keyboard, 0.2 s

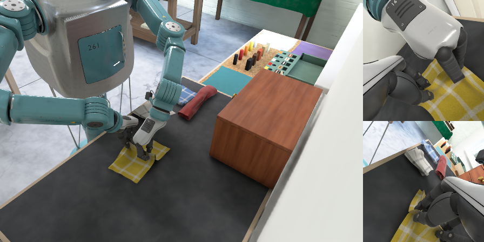R -137 644 598, 8 99 -6, 59 0 81, 0, tips 14 33 125, 22 47 125, 4 49 126. L -78 644 548, 5 100 -3, 59 0 81, 0, tips 15 -35 125, 22 -50 125, 4 -51 126. Base. Camera 687, 4 67 74, 100 -6 0

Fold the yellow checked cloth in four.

R> r11 L> r11 x1
